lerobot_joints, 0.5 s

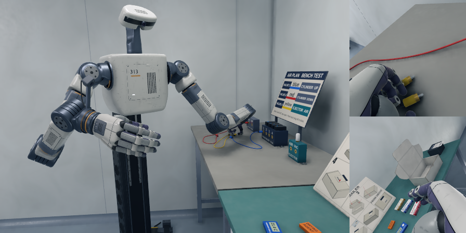R joints 16 36 1 109 -107 53 -126, 588 -220 294, 22 93 -31, 97 -24 -3, 96, tips 15 -12 123, 21 106 124, 4 106 125, -13 107 122, -28 104 102. L joints 24 24 99 78 -68 -89 106, 6 722 7, -12 28 -95, 91 41 0, 16, tips 17 -25 107, 17 -68 107, 7 -43 74, -10 -40 66, -21 -39 60. Torso joints 802. Base. Camera 1140 -496 442, -83 53 -18, 55 83 -4
{"right_j1.pos": 16.5, "right_j2.pos": 36.1, "right_j3.pos": 1.0, "right_j4.pos": 109.3, "right_j5.pos": -107.4, "right_j6.pos": 53.4, "right_j7.pos": -126.5, "right_grip.pos": 100, "right_thumb_x.pos": 14.9, "right_thumb_y.pos": -12.0, "right_thumb_z.pos": 123.1, "right_index_x.pos": 21.1, "right_index_y.pos": 105.6, "right_index_z.pos": 124.2, "right_middle_x.pos": 3.9, "right_middle_y.pos": 106.3, "right_middle_z.pos": 125.3, "right_ring_x.pos": -12.6, "right_ring_y.pos": 106.7, "right_ring_z.pos": 121.6, "right_little_x.pos": -28.1, "right_little_y.pos": 104.4, "right_little_z.pos": 102.2, "left_j1.pos": 24.5, "left_j2.pos": 24.4, "left_j3.pos": 98.7, "left_j4.pos": 77.6, "left_j5.pos": -67.6, "left_j6.pos": -88.9, "left_j7.pos": 105.6, "left_grip.pos": 16, "left_thumb_x.pos": 16.7, "left_thumb_y.pos": -25.1, "left_thumb_z.pos": 106.6, "left_index_x.pos": 17.1, "left_index_y.pos": -68.2, "left_index_z.pos": 107.4, "left_middle_x.pos": 6.5, "left_middle_y.pos": -43.3, "left_middle_z.pos": 74.1, "left_ring_x.pos": -9.6, "left_ring_y.pos": -39.8, "left_ring_z.pos": 65.7, "left_little_x.pos": -21.1, "left_little_y.pos": -38.8, "left_little_z.pos": 59.7, "t1.pos": 802.3, "forward.pos": 0.0, "left.pos": 0.0, "turn_left.pos": 0.0}

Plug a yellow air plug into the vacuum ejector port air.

{"right_j1.pos": 16.5, "right_j2.pos": 36.1, "right_j3.pos": 1.0, "right_j4.pos": 109.4, "right_j5.pos": -107.5, "right_j6.pos": 53.4, "right_j7.pos": -126.4, "right_grip.pos": 100, "right_thumb_x.pos": 14.9, "right_thumb_y.pos": -12.0, "right_thumb_z.pos": 123.1, "right_index_x.pos": 21.1, "right_index_y.pos": 105.6, "right_index_z.pos": 124.3, "right_middle_x.pos": 3.9, "right_middle_y.pos": 106.3, "right_middle_z.pos": 125.3, "right_ring_x.pos": -12.6, "right_ring_y.pos": 106.7, "right_ring_z.pos": 121.6, "right_little_x.pos": -28.1, "right_little_y.pos": 104.4, "right_little_z.pos": 102.2, "left_j1.pos": 24.7, "left_j2.pos": 24.9, "left_j3.pos": 98.4, "left_j4.pos": 74.2, "left_j5.pos": -67.8, "left_j6.pos": -88.0, "left_j7.pos": 108.4, "left_grip.pos": 16, "left_thumb_x.pos": 16.7, "left_thumb_y.pos": -25.0, "left_thumb_z.pos": 106.6, "left_index_x.pos": 17.0, "left_index_y.pos": -68.1, "left_index_z.pos": 107.4, "left_middle_x.pos": 6.5, "left_middle_y.pos": -43.6, "left_middle_z.pos": 73.4, "left_ring_x.pos": -9.7, "left_ring_y.pos": -40.3, "left_ring_z.pos": 65.2, "left_little_x.pos": -20.8, "left_little_y.pos": -38.8, "left_little_z.pos": 59.8, "t1.pos": 802.3, "forward.pos": 0.0, "left.pos": 0.0, "turn_left.pos": 0.0}
